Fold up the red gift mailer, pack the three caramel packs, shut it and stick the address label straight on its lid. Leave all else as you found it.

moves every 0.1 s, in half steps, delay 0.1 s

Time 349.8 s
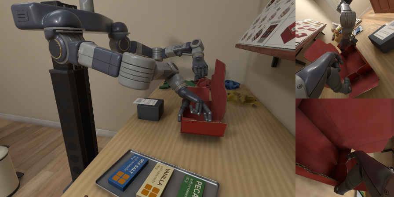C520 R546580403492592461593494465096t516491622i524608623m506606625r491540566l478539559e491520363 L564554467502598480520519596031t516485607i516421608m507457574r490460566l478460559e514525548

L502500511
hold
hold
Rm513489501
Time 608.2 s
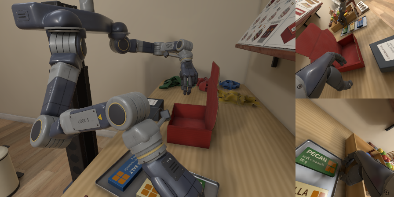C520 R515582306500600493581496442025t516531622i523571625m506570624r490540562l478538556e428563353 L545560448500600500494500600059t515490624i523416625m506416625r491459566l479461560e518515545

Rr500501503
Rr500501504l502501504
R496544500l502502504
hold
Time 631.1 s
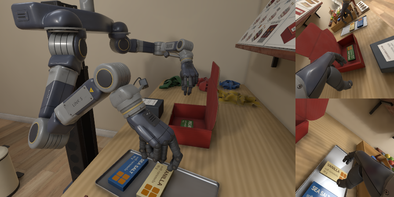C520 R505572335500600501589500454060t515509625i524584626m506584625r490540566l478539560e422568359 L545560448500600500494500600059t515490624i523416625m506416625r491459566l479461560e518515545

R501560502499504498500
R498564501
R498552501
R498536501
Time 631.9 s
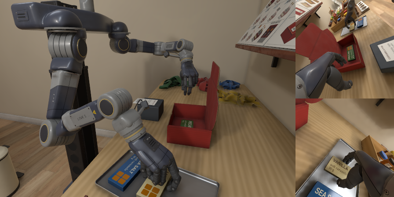C520 R506589335501600500588500453060t515509625i524584626m506584625r490540566l478539560e420575373 L545560448500600500494500600059t515490624i523416625m506416625r491459566l479461560e518515545

hold
Rt500504500i500496500m500496500
Rm500495500
Rt500504500i500495500m500495500
Rt500499500i500495500m500495500
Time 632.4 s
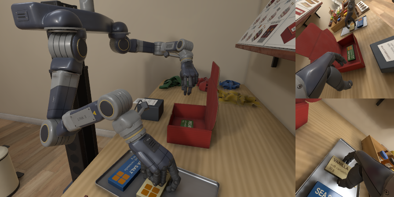C520 R506589335501600500588500453055t515511625i524582626m506581625r490540566l478539560e420575374 L545560448500600500494500600059t515490624i523416625m506416625r491459566l479461560e518515545

Rt500501500i500499500m500499500
Rt500508499i500498499m500497499r500500499l501500499
Rt501516498i499496499m500495498r500500497l501500497
Rt501519497i499492499m500493498
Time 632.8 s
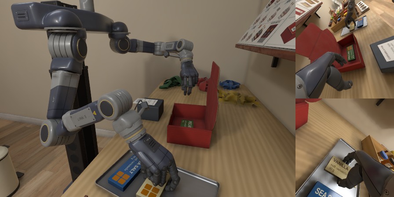C520 R506589335501600500588500453053t515511625i524579626m506579625r490540566l478539560e420575374 L545560448500600500494500600059t515490624i523416625m506416625r491459566l479461560e518515545

Rt501516498m500492498r500500497
Rt501517498i499489499m500490498r500500497l501500497
hold
Rr500500497
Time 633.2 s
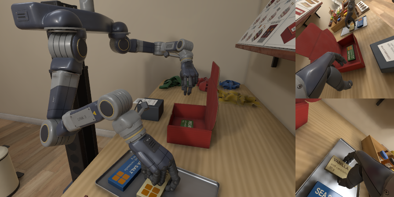C520 R506589335501600500588500453050t515514624i523579625m507579625r491540561l479539556e420575374 L545560448500600500494500600059t515490624i523416625m506416625r491459566l479461560e518515545

Rt501518497i500491499r499500497l500500498
hold
hold
R498486501r500501498l500501498
R498468501e501486469
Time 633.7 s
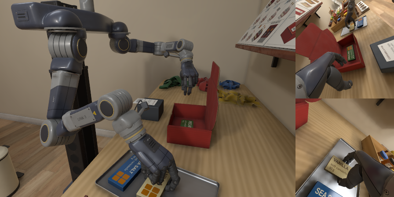C520 R506589335501600500588500453050t515513624i524578625m507578625r490540558l479539553e420575374 L545560448500600500494500600059t515490624i523416625m506416625r491459566l479461560e518515545

R498428501e508470438
R502392508e521456413
R519394537500494500500r500502499l500501499e540452417
R539420570500488500500e554458438
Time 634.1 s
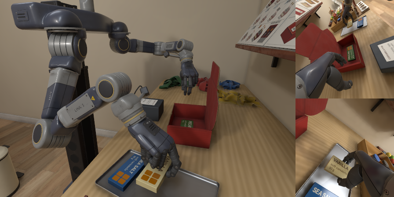C520 R506574336501600500588499453050t515513624i524578625m507578625r490541557l479540552e422569362 L545560448500600500494500600059t515490624i523416625m506416625r491459566l479461560e518515545

R551454595500486500500e562470464
R558478607500484500500e568480481
R562488610500484500500e573482490
R560490611500484500500e579478496
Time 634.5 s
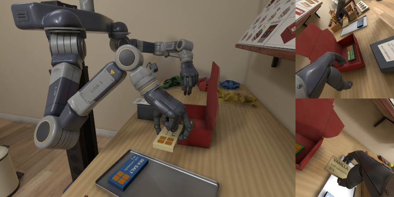C520 R517562355500600500593500462050t515513624i524578625m507578625r490543556l478541551e435562352 L545560448500600500494500600059t515490624i523416625m506416625r491459566l479461560e518515545

R558494612500484500500e581478504
R555498614500486500500e584480513
R550502617502492499500e583482523
R543504618502496499500e580484534
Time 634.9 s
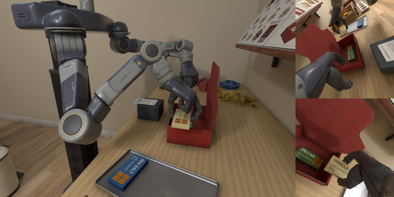C520 R530561380500600499596500473050t515513624i524578625m507578625r490543556l478541551e453558353 L545560448500600500494500600059t515490624i523416625m506416625r491459566l479461560e518515545

R540508620e579484544
R535510612e572484548
R520506567
R505500520
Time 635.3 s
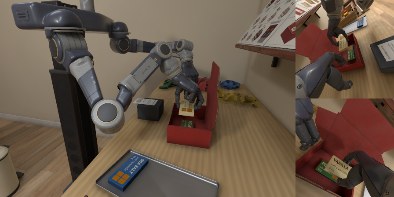C520 R540563406499600500597500475050t515513624i524578625m507578625r490543556l478541551e471554362 L545560448500600500494500600059t515490624i523416625m506416625r491459566l479461560e518515545

hold
hold
hold
hold
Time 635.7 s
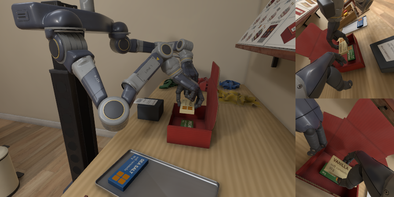C520 R541564409500600500597500475050t515513624i524578625m507578625r490543556l478541551e472553364 L545560448500600500494500600059t515490624i523416625m506416625r491459566l479461560e518515545

R500530500
R502562499
R502574496
R502570496e465528504
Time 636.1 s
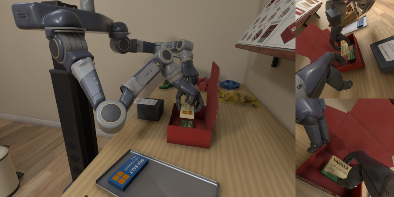C520 R541571409500600500597500475050t515513624i524578625m507578625r490543556l478541551e469557364 L545560448500600500494500600059t515490624i523416625m506416625r491459566l479461560e518515545

R500556500e473520502
R498538501
R498524501
R497514499
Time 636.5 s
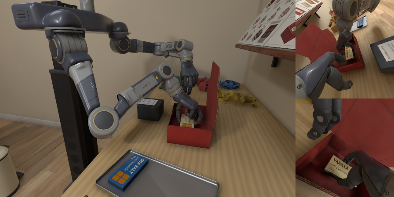C520 R542584409500600500597500475050t515513624i524578625m507578625r490543556l478541551e462562365 L545560448500600500494500600059t515490624i523416625m506416625r491459566l479461560e518515545

hold
R497500499
hold
hold
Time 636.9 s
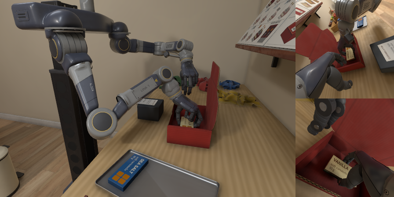C520 R542586409500600500597500475050t515513624i524578625m507578625r490543556l478541551e461563366 L545560448500600500494500600059t515490624i523416625m506416625r491459566l479461560e518515545

Rt501514498i499493499m499493499l500501500
R498498501t500505500i500498500m500498500l500501500
R500494500t500499500i500501500m500501500l500499500
R499492498t500498500i500502500m500502500l500499500
R497486499t500497500i500503500m500503500
R497474499t500497500i500504500m500504500
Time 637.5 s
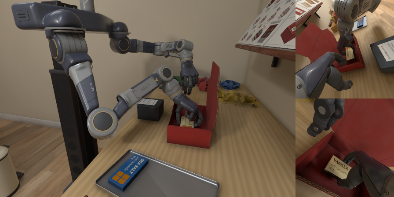C520 R542585409500600500597500475054t515511624i524580625m507580625r490543556l478541551e462563366 L546560448500600500494500600059t515490624i523416625m506416625r491459566l479461560e518515545

R497456499i500503500m500503500
R497440499t500499500i500502500r500500503l501500501
R498432501r500499504l501499505e539466491
R495432491t500501500r500498507l501499504e531466486
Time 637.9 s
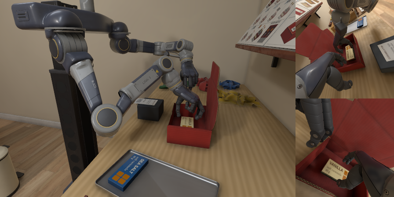C520 R542574409500600500597500475060t515509624i524583625m507583625r490542557l478541551e466560365 L545560448500600500494500600059t515490624i523416625m506416625r491459566l479461560e518515545

R479448448r500499504l501498504e490484471
R459466401r499501504l500499504e446504455
R448476380r500500502e423512452
R443480378500502500500r500500502l500501503e419512459
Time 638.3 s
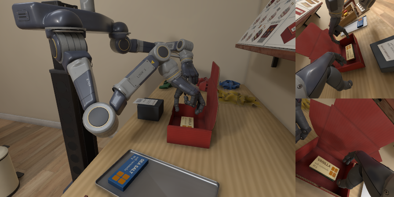C520 R536564394500600500597500475059t515509624i524583625m507583625r490542563l479539557e464556359 L546560448500600500494500600059t515490624i523416625m506416625r491459566l479461560e518515545

R432488387500506500500l501500502e413518474
R420498398500510500500r500499501e408526489
R408510410498514501500r500499501e402534511
R400520419498518501500r500499501e399542533
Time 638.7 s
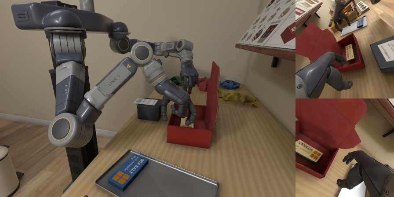C520 R520562369501600500595499470059t515509624i524583625m507583625r490541565l479539560e443561352 L545560448500600500494500600059t515490624i523416625m506416625r491459566l479461560e518515545

R393528428500522500500e399544557
R391532432501522502500
R391530432499522503500
R398528437499520503500
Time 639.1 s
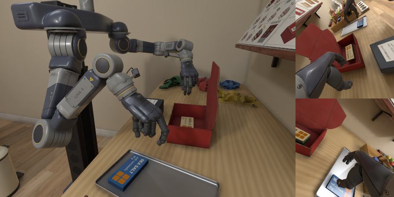C520 R497568353501600501589499455059t515509624i524583625m507583625r490540566l479539560e420571365 L545560448500600500494500600059t515490624i523416625m506416625r491459566l479461560e518515545

R438518462499512503500e487522565
R480508489e504508523
hold
hold
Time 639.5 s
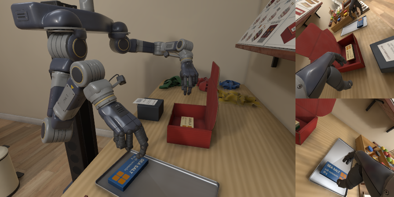C520 R486571346501600500586500448059t515509624i524583625m507583625r490540566l479539560e415577380 L545560448500600500494500600059t515490624i523416625m506416625r491459566l479461560e518515545

R499532498500502500500e521518560
R499564498500504500500e544530620
R498566501e549520620
R499552503e539506591
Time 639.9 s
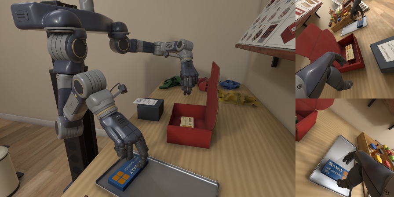C520 R486581346500600501585500447059t515509624i524583625m507583625r490540566l479539560e420580393 L545560448500600500494500600059t515490624i523416625m506416625r491459566l479461560e518515545

R498538501498500501500
R496526500
R496514500
R498506501
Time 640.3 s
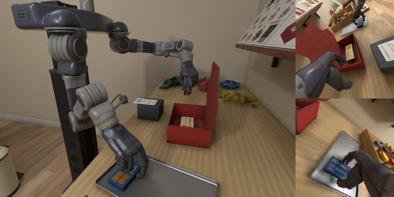C520 R486588346500600500585500447059t515509624i524583625m507583625r490540566l479539560e426581408 L545560448500600500494500600059t515490624i523416625m506416625r491459566l479461560e518515545

R500502500
hold
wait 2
Rt500505500i499495500m500495500
hold
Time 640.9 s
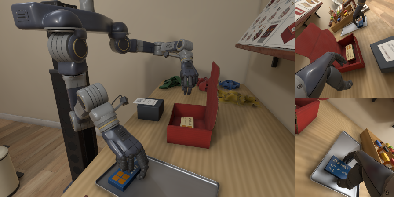C520 R486589346500600500585500447059t515509624i524583625m507583625r490540566l479539560e426580410 L545560448500600500494500600059t515490624i523416625m506416625r491459566l479461560e518515545

R497500499t500505500i500495500m500495500
Rt500501500i500499500m500499500
Rt500507499i500497499m499497499r500500499l500501499
Rt500514498i499494499m499494498r500500497l500500497
Rt501518498i499492499m499492498
Rr500500497l501500497
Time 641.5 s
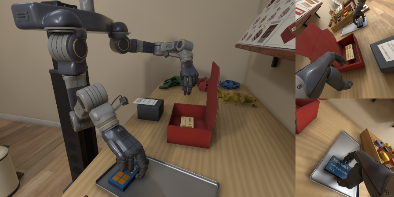C520 R486589346500600500585500447051t515513624i524579625m506579625r490540565l479539559e426580410 L545560448500600500494500600059t515490624i523416625m506416625r491459566l479461560e518515545

Rt501518498i500490500m500491499r500500497l501501497
Ri500490499
Rr500500497l500500498
Rm500491498r500500497l500500498
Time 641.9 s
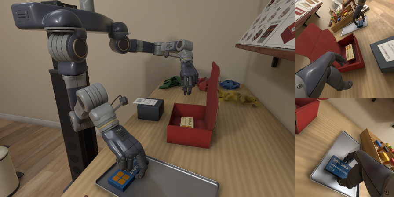C520 R486589346500600500585500447050t515514624i524579626m506579625r490540561l479540555e426580410 L545560448500600500494500600059t515490624i523416625m506416625r491459566l479461560e518515545

hold
hold
R498488501i499491499r499501498l500501498
R498470501
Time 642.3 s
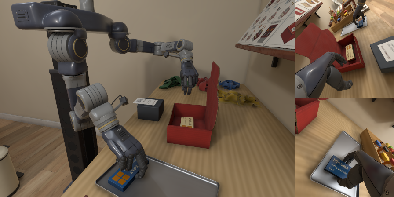C520 R486589346500600500585500447050t515514624i524578625m506579625r491540558l479540553e426580410 L545560448500600500494500600059t515490624i523416625m506416625r491459566l479461560e518515545

R500430500e472500400
R502396503r500502499l500501499
R530398524500494500500
R563420549502486499500
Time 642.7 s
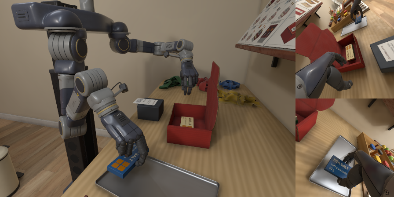C520 R486575346500600499585500447050t515514624i524578625m506579625r490541556l478541551e422580389 L545560448500600500494500600059t515490624i523416625m506416625r491459566l479461560e518515545

R588448567502482499500
R600476576500480500500
R605490580500480500500e578464448
R604492583502480499500e584462461
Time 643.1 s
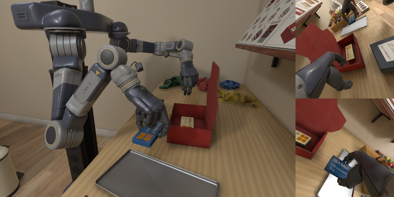C520 R504563359499600499591500458050t515514624i524578625m506579625r490542556l478541551e432571364 L545560448500600500494500600059t515490624i523416625m506416625r491459566l479461560e518515545

R600492585502480499500e589464478
R596494590501482497500e589466494
R580500602501488497500e585472511
R564506613499492498500e580480525
